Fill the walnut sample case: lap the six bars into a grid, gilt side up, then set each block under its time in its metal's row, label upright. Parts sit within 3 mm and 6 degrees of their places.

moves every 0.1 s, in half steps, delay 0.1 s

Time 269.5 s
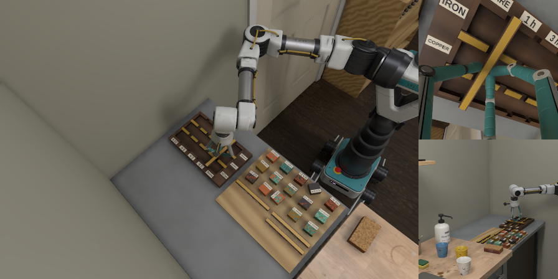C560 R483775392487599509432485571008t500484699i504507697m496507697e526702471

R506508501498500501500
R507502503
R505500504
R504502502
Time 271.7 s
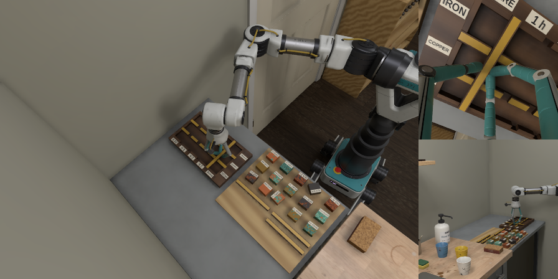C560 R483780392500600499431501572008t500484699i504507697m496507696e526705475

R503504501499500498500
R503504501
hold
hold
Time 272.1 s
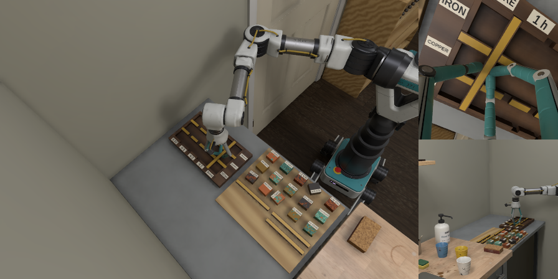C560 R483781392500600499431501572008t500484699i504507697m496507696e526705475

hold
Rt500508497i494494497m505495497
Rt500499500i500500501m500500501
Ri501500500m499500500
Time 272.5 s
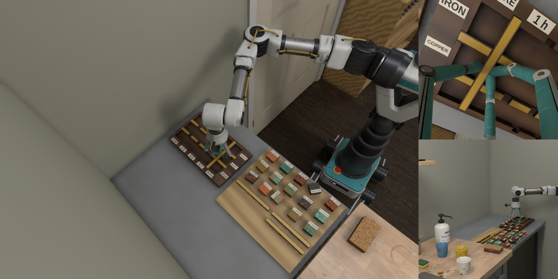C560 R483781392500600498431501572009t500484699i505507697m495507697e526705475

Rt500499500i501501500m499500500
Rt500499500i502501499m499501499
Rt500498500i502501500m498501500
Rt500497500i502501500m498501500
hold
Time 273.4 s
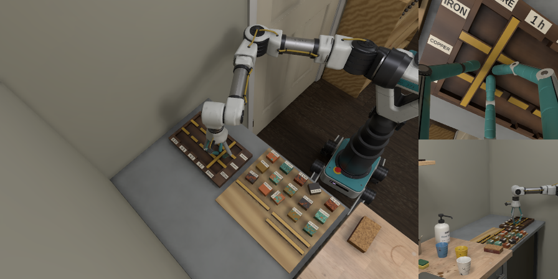C560 R483777392501600498430502572018t500479699i508509697m492509697e526705475

R578446404501442502500i507501502m493501502e491470434
R598466379501432502500m495500501e490476418
R605484372500428500500i503500501e491480406
R609494370500428500500e495484401
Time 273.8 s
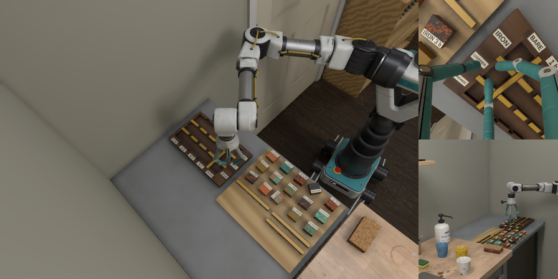C560 R495769376500600499411501546026t500480700i516510699m484510699e525699466

R609496370498428501500m499500500e500488393
R609498370498428501500e505488390
R609498370500428500500e511492381
R607498371500428500500e518494377
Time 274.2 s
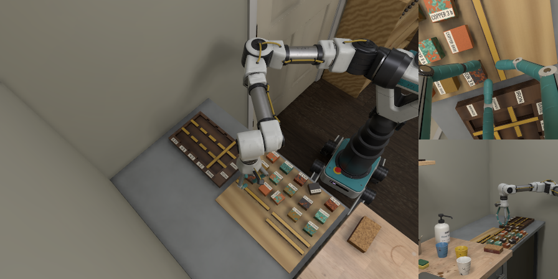C560 R513769353500600499400500505027t500480700i517510700m483510699e525696448

R609498370500428500500e525496374
R609496370498428501500e534494373
R606500374498430501500
R601506380498432501500
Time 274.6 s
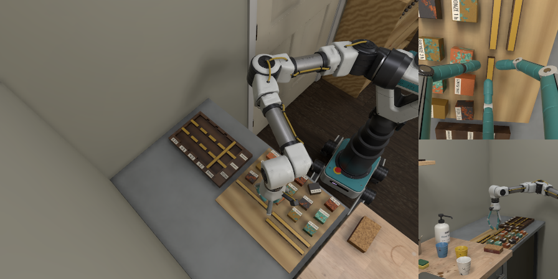C560 R531769331500600500407500463027t500480700i517510700m483510699e528695426

R587516398500440500500
R567526423500452500500
R544524450498468501500
R522518476498482501500
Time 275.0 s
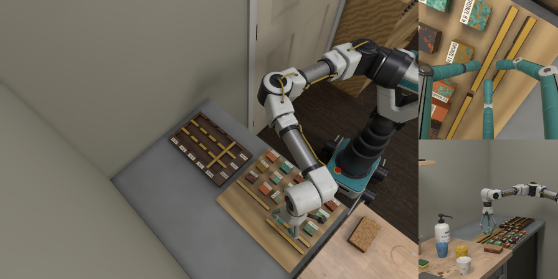C560 R544772314500600501425501434027t500480700i517510700m483510699e536696407

R509506492
hold
hold
R503516501t500499500i501501500m499501501e500502500
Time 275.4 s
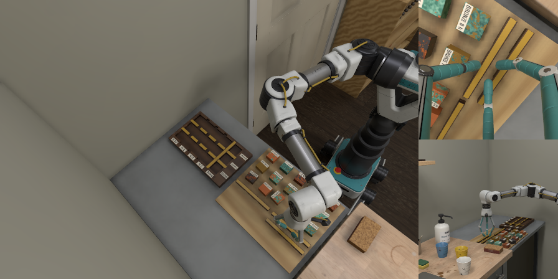C560 R546774312500600500428500430027t500480700i517510700m483510699e537698404

R503532501e499512498
R503538501
R503530501
R504520502
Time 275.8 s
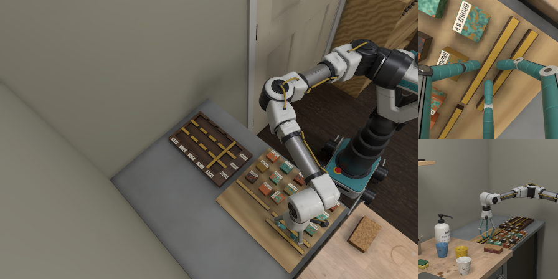C560 R546779312500600500428500430030t500479700i518511700m482511700e537699404

R503514501
R503508501
hold
Rt500499500
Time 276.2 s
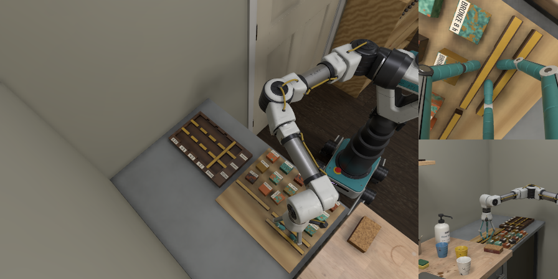C560 R546782312500600500428500430029t500480700i518511700m482511700e537701403

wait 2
Rt500499500m500499499
Rt500502500i497498500m503497500
Rt500505500i495497500m505497500
hold
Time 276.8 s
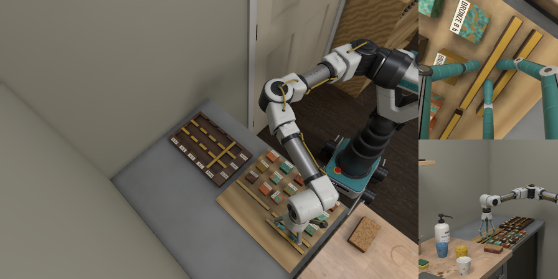C560 R546782312500600500428500430028t500479699i518511700m482510699e537701403

Rt500505500i495497500m504498500
Rt500504499i495497498m505497498
Rt500509496i487492494m512492494
Rt500515493i481488491m518488491
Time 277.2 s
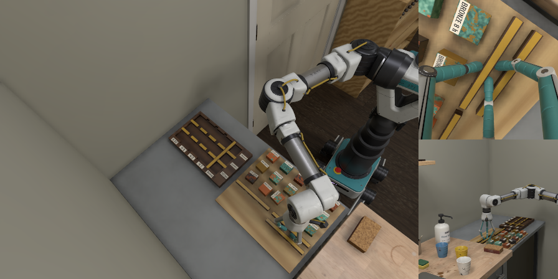C560 R546782312500600500428500430019t500484700i514509700m487509700e537701404

Rt500517494i486489494
R503492501t500516495i489490495m512489495
R503468501
R499442506500504500500
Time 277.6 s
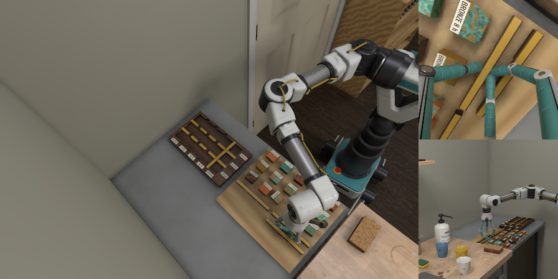C560 R546782312500600500428500430009t500484698i505507696m496507696e537701404

R473430536501520502500
R443434573502540503500e471464569
R417454607502556503500
R403474623503562505500
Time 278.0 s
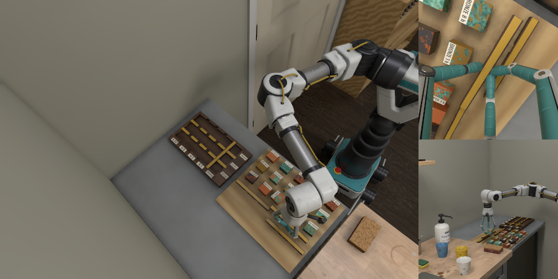C560 R542772317499600500422499438009t500484698i505507696m496507697e535696409

R399490630502564506500
R397496629503566508500
R399496630503566508500e472502616
R400498632503566508500e479500614
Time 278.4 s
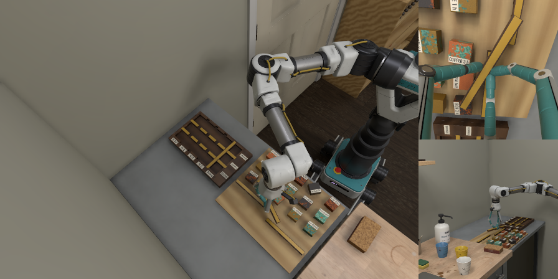C560 R524769338496600502404497471009t500484698i505507696m496507697e527695429

R399498630500564507500e483504614
R399498630500564507500
R397496631500564507500
R397498631501564509500
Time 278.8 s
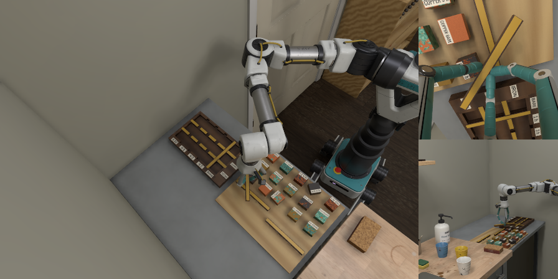C560 R506769361493600504401493509009t500484698i505507696m496507697e525696449

R397498631499564510500e505522592
R399498630499564510500e508518586
R404500624499562510500e510518577
R412506614499558510500e509520566
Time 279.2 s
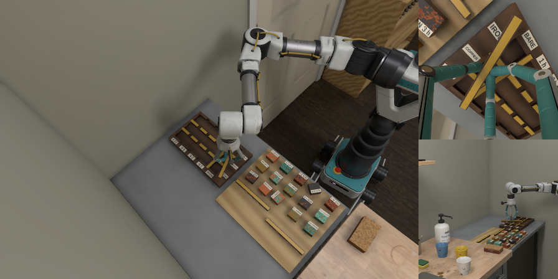C560 R488769383491599506412489545009t500484698i505507696m496507697e525699466

R431518588498546508500e507520548
R454526561500532507500
R477522534500518504500
hold
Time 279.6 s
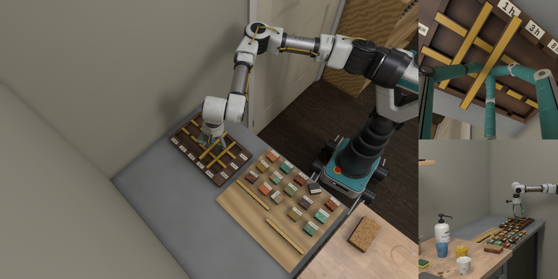C560 R475772400489599508429486569009t500484698i505507696m496507697e527702476

R500502504
hold
hold
hold
hold
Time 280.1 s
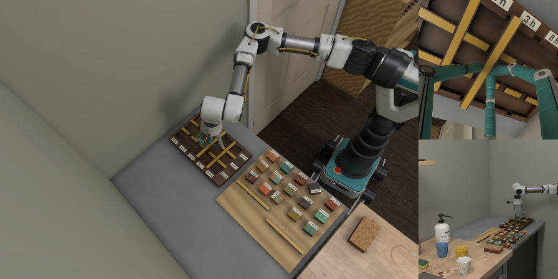C560 R473774402488599509431485571009t500484698i505507696m496507697e527703477

R503496498m512488494
hold
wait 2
R503504501500502500500
R503510501501504497500
